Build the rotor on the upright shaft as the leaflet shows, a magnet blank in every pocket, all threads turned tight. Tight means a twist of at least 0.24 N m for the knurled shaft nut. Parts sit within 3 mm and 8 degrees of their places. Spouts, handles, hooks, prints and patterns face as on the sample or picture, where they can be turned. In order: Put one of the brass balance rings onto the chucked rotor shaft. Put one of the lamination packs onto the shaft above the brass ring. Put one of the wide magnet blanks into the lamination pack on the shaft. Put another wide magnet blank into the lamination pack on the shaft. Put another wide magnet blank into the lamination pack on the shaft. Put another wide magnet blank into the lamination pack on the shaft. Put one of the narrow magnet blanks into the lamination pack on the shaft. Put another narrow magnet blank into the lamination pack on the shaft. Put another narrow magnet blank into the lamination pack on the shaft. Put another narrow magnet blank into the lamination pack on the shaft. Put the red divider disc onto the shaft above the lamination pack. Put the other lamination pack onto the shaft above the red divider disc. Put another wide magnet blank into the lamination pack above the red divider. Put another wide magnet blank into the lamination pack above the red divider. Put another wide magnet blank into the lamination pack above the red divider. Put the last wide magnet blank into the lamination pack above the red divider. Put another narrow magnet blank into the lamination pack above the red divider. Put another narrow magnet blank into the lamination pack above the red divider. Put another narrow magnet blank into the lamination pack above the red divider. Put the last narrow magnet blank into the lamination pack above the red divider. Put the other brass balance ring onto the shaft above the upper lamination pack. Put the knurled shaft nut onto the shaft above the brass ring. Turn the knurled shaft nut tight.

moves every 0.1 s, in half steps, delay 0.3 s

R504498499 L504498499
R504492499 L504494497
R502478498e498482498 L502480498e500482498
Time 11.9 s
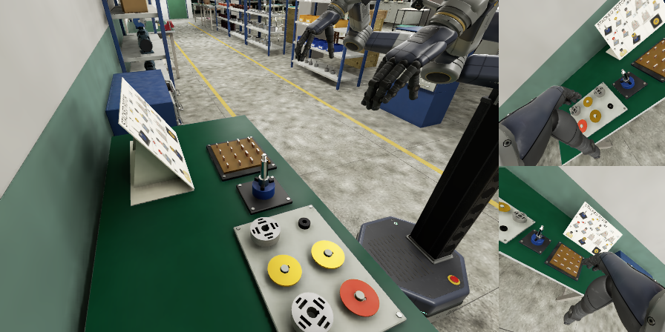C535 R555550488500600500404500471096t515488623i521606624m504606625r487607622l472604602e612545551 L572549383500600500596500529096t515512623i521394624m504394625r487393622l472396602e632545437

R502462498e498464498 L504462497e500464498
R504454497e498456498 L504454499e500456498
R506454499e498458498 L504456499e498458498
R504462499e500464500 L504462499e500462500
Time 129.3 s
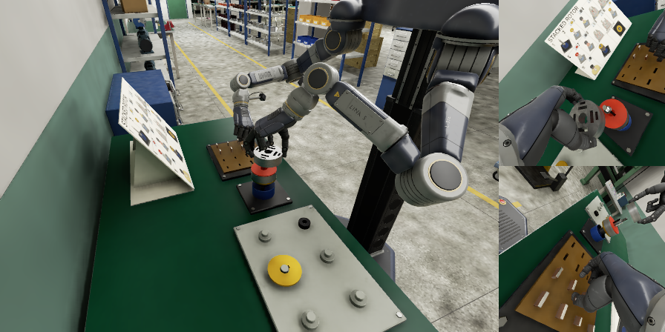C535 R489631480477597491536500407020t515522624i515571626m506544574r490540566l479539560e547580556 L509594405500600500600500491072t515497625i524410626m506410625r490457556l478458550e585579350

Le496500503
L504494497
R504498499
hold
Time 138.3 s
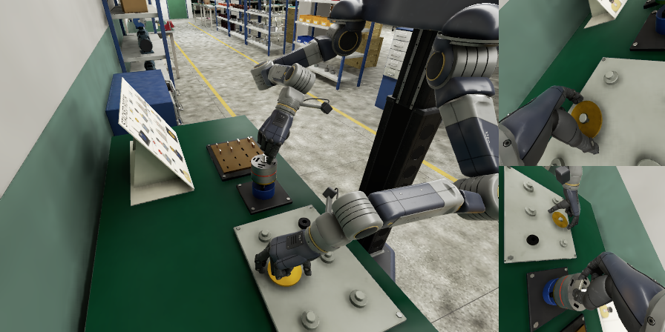C535 R513605411479597511459501409009t515529624i515562625m507545562r490542556l478542551e512570504 L517636340501600500599499486091t515506625i524400626m506400625r490460566l479461560e618590349

R500502502
R500504502t501511497i501490497r500501500
R502504502t500504499i500497499
R502502502t500499500i500501500r500499500
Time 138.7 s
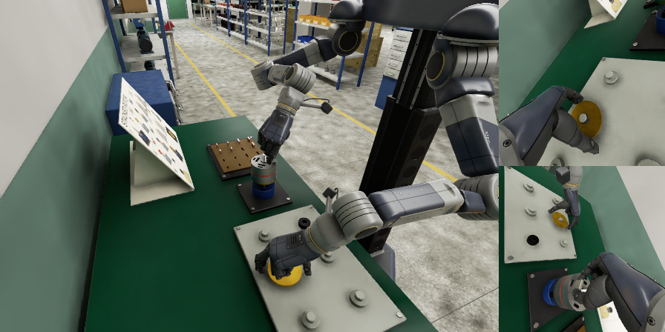C535 R513605411479597511459501409009t515529624i515562625m507545562r490542556l478542551e512570504 L517636340501600500599499486091t515506625i524400626m506400625r490460566l479461560e618590349

Rt500498500i500502500r500499500
Rt500497500i500503500
Rt500496500i500504500
Rt500496500i500505500m500499505r500500503l500499504
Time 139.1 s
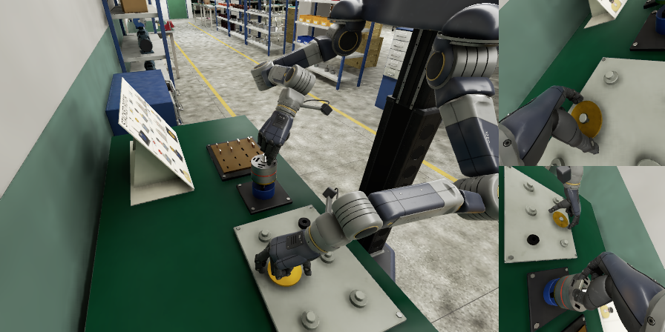C535 R513606411479597511459501409010t515529624i515563625m507545562r490543556l478542551e512571504 L517636340501600500599499486091t515506625i524400626m506400625r490460566l479461560e618590349

Ri500504500m500499506r500499503l500499503
Rm499500507r500499507l501498506
R501498504m499500506l500499503
R501494504i500501500m500500505r500500504l500500503
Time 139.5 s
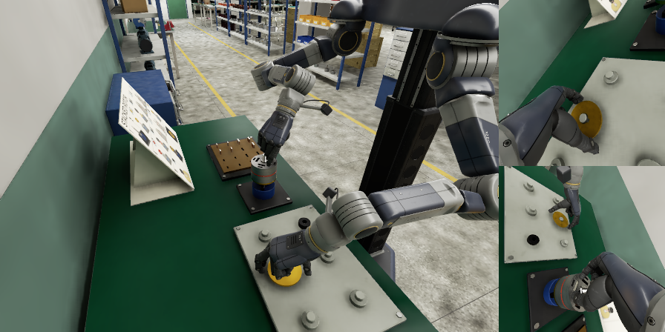C535 R513606411479597511459501409017t515524624i515568625m507544564r490542557l478541552e512571504 L517636340501600500599499486091t515506625i524400626m506400625r490460566l479461560e618590349

R501472508498496500500r500500502l500500502e493482505
R499452518498492500500m500500502r500500502l501499502
R492454550500484500500l501500501
R489470579500478500500l501500501
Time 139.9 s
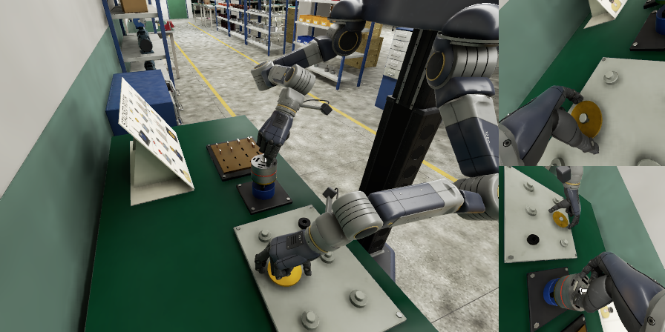C535 R513606411479597511459501409019t515523624i515571625m506544572r490540564l478540557e512571504 L517636340501600500599499486091t515506625i524400626m506400625r490460566l479461560e618590349

R486490598500476500500e525504615
R485508602500474500500e541508623
R484520600500474500500e557512620
R486524598500474500500
